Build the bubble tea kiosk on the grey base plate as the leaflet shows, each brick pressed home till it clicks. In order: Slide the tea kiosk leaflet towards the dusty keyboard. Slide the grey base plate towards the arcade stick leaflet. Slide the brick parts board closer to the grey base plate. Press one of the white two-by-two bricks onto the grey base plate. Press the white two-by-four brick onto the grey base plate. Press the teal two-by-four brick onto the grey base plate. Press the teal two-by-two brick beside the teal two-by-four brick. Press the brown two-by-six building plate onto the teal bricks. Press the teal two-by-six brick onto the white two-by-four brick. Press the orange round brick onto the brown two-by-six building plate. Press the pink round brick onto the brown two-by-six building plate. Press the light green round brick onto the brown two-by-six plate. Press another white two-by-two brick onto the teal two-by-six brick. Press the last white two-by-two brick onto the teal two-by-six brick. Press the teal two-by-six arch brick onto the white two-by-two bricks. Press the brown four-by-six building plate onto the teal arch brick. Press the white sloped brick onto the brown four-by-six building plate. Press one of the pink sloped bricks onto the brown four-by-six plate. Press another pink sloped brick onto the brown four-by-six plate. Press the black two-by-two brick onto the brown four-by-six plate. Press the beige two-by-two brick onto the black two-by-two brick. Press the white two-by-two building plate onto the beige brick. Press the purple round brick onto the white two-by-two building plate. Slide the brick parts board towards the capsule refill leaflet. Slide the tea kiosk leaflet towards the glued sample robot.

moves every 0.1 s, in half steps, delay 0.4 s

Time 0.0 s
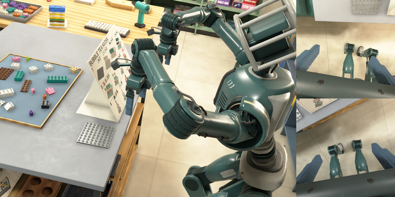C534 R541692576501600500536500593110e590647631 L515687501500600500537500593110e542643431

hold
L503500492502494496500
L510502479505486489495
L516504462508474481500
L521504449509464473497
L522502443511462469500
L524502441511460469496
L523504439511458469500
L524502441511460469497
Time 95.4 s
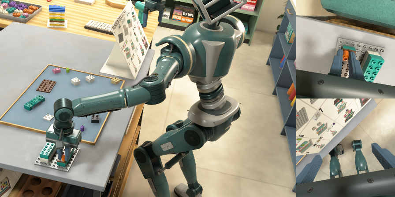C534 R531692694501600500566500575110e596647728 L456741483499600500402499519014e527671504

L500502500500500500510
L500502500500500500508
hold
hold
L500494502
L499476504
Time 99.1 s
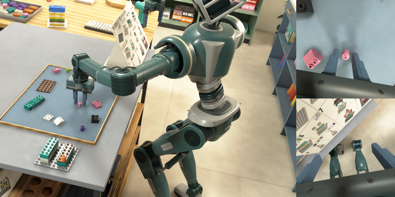C534 R531692694501600500566500575110e596647728 L457747574500600500402500518028e502674516

hold
hold
hold
hold
hold
hold
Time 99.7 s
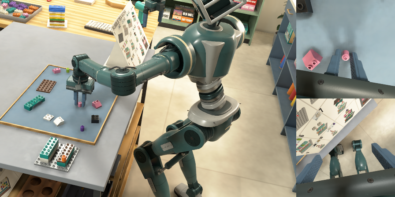C534 R531692694501600500566500575110e596647728 L457747574500600500402500518018e501674516

hold
L500476498
L500454492
L503452460
L502458423e557484463
L503470400
L502480388
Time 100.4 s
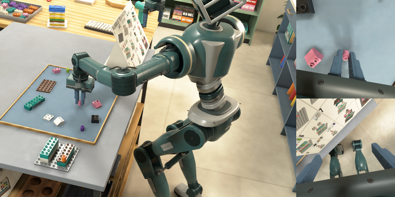C534 R531692694501600500566500575110e596647728 L457744574500600500402500519014e502674516

L502484386500500498500
L502484386
L502486386e553492483
L503490384e544498487
L505494384
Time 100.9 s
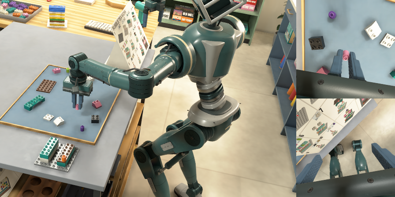C534 R531692694501600500566500575110e596647728 L457734549500600500402500519014e516669508

L505498384
L502508388
L501518392
L501528420
L501530449e496516499
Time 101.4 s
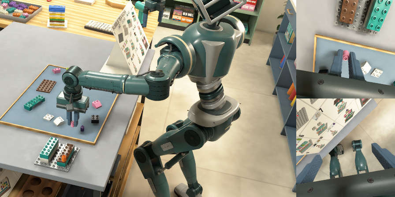C534 R531692694501600500566500575110e596647728 L458731517500600500402500518014e530666503

L501518478
L501506494
hold
hold
L500504500
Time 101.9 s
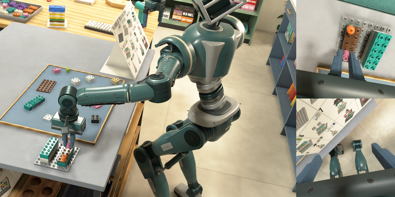C534 R531692694501600500566500575110e596647728 L458737495500600500402500519014e531668503

L500506500
L500508500502500502500
L500510500
L500508500500500500500
L500508500
L500508500
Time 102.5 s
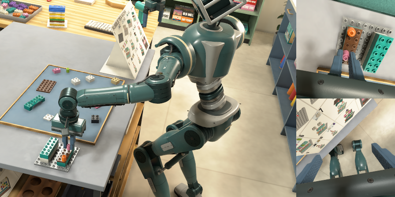C534 R531692694501600500566500575110e596647728 L458738495500600499402500519014e531669503

L500510500
L500514500
L500516500
hold
L500518500
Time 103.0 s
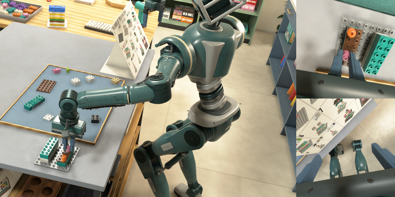C534 R531692694501600500566500575110e596647728 L458740495499600500402499518014e531669503

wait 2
L500510500
L500504500
L500502498
hold
L500502498
hold
L500504500
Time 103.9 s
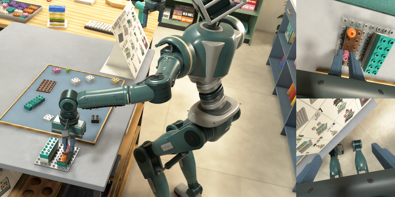C534 R531692694501600500566500575110e596647728 L458740495500600500402500518014e531669503

L500508500
L500510500
L500512500
hold
hold
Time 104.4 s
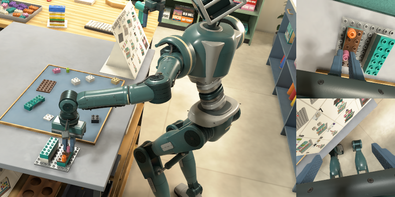C534 R531692694501600500566500575110e596647728 L458740495500600500402500518014e531669503

L500506500
L500502500500500500510
L500500500500500500508
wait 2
L500496500
L500478502
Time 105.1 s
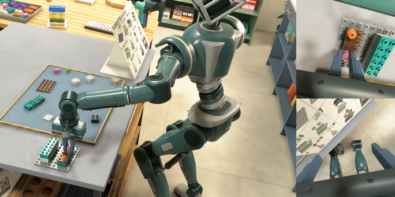C534 R531692694501600500566500575110e596647728 L458741495499600500402499518019e531669503

L498458510
L491458543500500500503e500494500
L485468581500500498504e491498502
L478478602
L479486608
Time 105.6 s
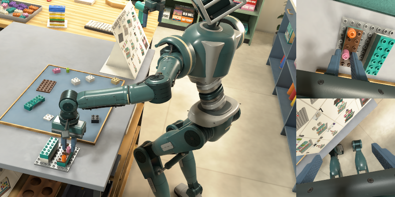C534 R531692694501600500566500575110e596647728 L458739495499600500402499518022e532668503

L478490610
L478492610500500500503
L478496610e450516516
L480498612
L478500612
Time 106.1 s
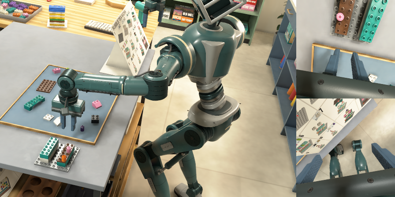C534 R531692694501600500566500575110e596647728 L454731516500600500402500518026e528667504

L479504608
L478508610
L478510612
L480510610500502500500
L480510612
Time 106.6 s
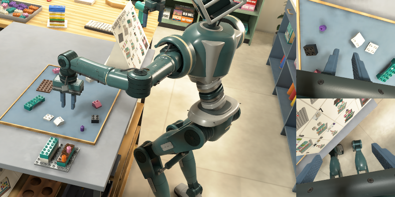C534 R531692694501600500566500575110e596647728 L448729547500600500402500518029e513670509

L478510612
L478510612
L478512610
L479512608
L480510610e454516588
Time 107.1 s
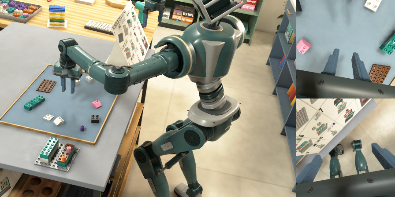C534 R531692694501600500566500575110e596647728 L443732578500600500402500519029e494677523

L480510612
L478510610
L479512608
L481512604
L484510593
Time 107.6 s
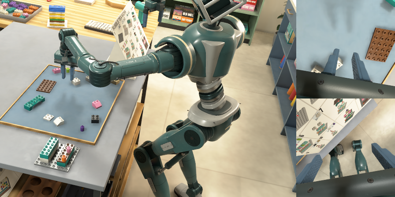C534 R531692694501600500566500575110e596647728 L437735609501600500402501519029e478685546

L488506567
L491504541
L494502519
hold
hold
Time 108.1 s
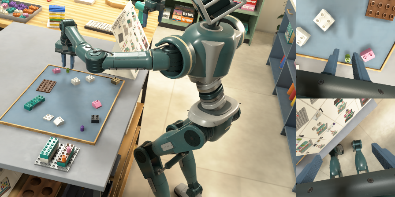C534 R531692694501600500566500575110e596647728 L432738638501600500402501519029e471688575

hold
L500516498
L500532498
L500536498
L500532498
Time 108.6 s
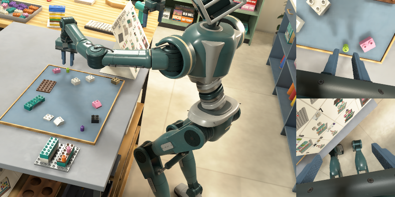C534 R531692694501600500566500575110e596647728 L430738644500600500402500519029e471688581

L500522500
L500514500
hold
L500502500
L500500500500500500477
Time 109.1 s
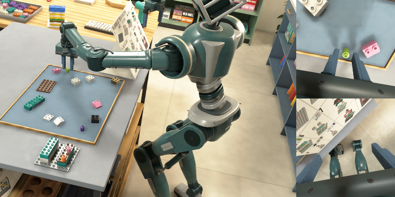C534 R531692694501600500566500575110e596647728 L431745644500600500402500519029e472691581

hold
hold
hold
hold
hold
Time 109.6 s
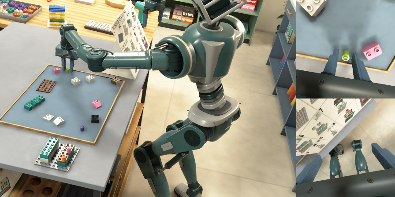C534 R531692694501600500566500575110e596647728 L431747644500600500402500519027e472691581

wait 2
L500476500
L502454492
L509452459
L515464423
L520478400
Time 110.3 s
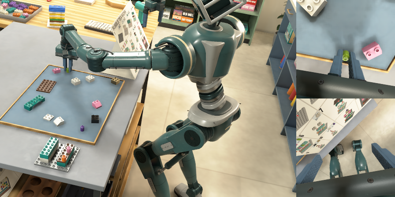C534 R531692694501600500566500575110e596647728 L431747644500600500402500519014e472691581

L524486391
L525490385
L525492385
L525490387
L525490387
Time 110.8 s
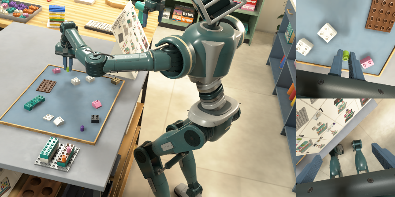C534 R531692694501600500566500575110e596647728 L434737626499600500402499519014e472688565

L525490385
L525492385
L523490384
L522490388
L525492387
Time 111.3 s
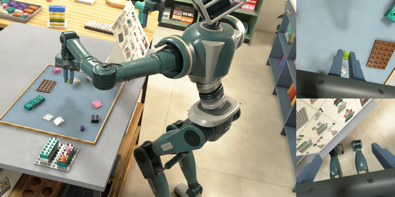C534 R531692694501600500566500575110e596647728 L441734594500600500402500519014e483683536

L525494387e575468449
L525496385e575476455
L524498389
L524500389500500500500
L525502387
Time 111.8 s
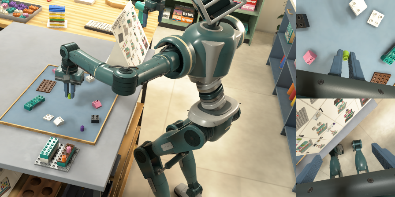C534 R531692694501600500566500575110e596647728 L447731563500600500402500519014e502673516

L523506386e560490480
L523512386e550498484
L524514389
L523514396
L517520420
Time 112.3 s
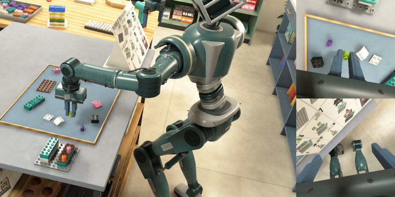C534 R531692694501600500566500575110e596647728 L454731531500600500402500519014e522666506

L511526449
L506518475
hold
hold
hold
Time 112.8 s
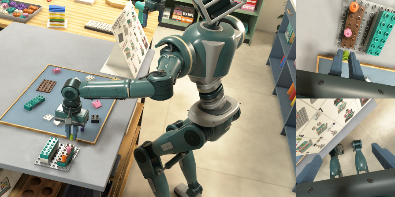C534 R531692694501600500566500575110e596647728 L459736504500600500402500519014e533666503

hold
L500502500
L500506502
L500510502
L500510500
L498508500
L498506500
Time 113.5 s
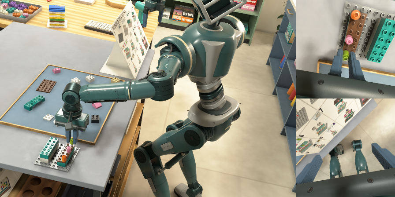C534 R531692694501600500566500575110e596647728 L460738502500600500402500519014e533666503

L500508500
L500508500
L500512500
L500516500
hold
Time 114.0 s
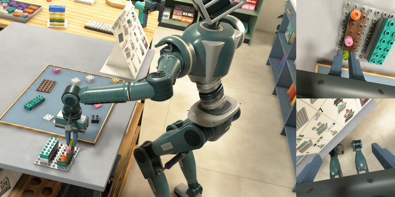C534 R531692694501600500566500575110e596647728 L459740503500600500402500519014e532666503

hold
L502510500
L502504500
L502502500
L504502501
hold
L500502500
L500506500e502510498
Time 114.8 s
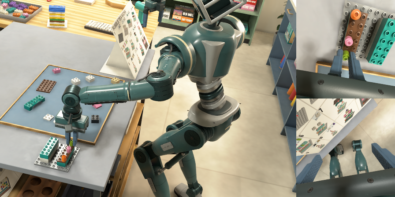C534 R531692694501600500566500575110e596647728 L459740503500600499402500519014e532666503

L500510500e500512498
L500512498e498504500
L500510500
hold
hold
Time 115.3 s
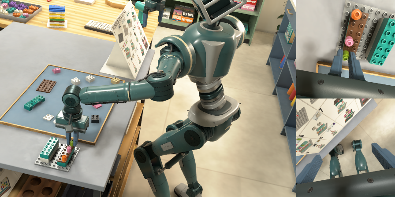C534 R531692694501600500566500575110e596647728 L460741503500600500402500519014e533667503

L500506500
L500502498502500500510
L500502498502500500508
L500500500
hold
L500496500
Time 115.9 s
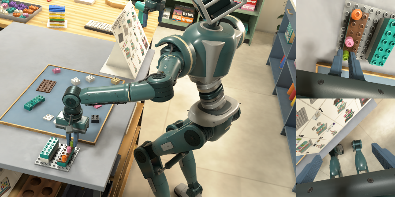C534 R531692694501600500566500575110e596647728 L460741503500600499402500519014e533667503

L500478500
L500456508500502500506
L502450539500506498500
L500456574500508498512
L497466598498510500500e491496502
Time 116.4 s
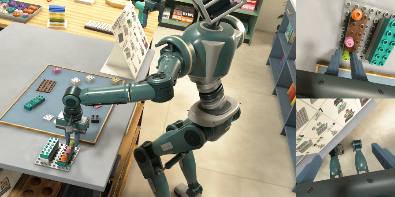C534 R531692694501600500566500575110e596647728 L460741503499600500402499519022e533667503

L499474610500512500505
L498480612500514500500
L500486613500514500503
L500492615500514500500
L498496614502514498500e446516515
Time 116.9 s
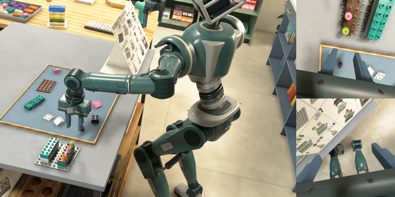C534 R531692694501600500566500575110e596647728 L460729517500600500403500525036e533664503

L498502612502514498500e436522521
L498506614500512500500e429524527
L500508613500512500500e423528536
L499510616500514500500
L500512615500514500500
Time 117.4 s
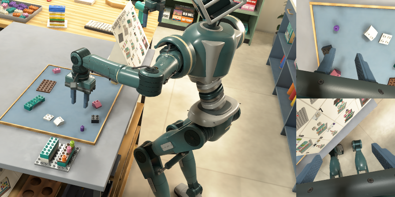C534 R531692694501600500566500575110e596647728 L460726549500600500407500538044e522665506

L500514615500514500500
L500512615502514500500
L500512615502512500500
L498512612500512500500
L498512612500514500500
